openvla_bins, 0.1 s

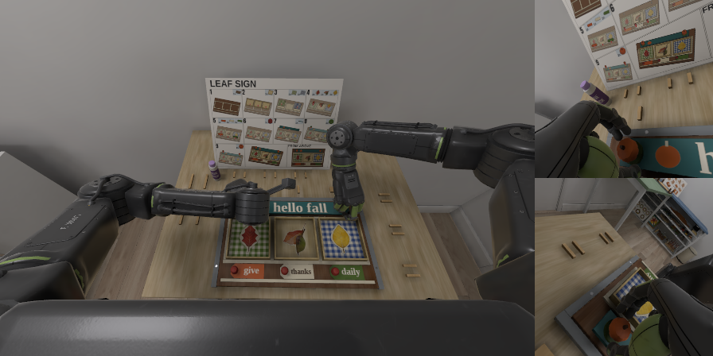R 232 82 615, 0 56 83, 27 80 -54, 40, tips 15 19 124, 24 74 125, 6 74 125, -10 40 66, -21 39 59. L -67 77 616, 0 54 84, 50 73 -47, 41, tips 15 -19 124, 24 -75 126, 6 -75 125, -10 -40 66, -21 -39 60. Base. Head 0 56. Camera 1404, 0 -56 -83

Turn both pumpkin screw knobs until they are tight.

128 128 128 128 129 128 106 128 128 128 128 128 128 128 128 128 128 128 128 128 128 128 128 128 128 128 128 128 110 128 128 128 128 128 128 128 128 128 128 128 128 128 128 128 128 128 128 128 128
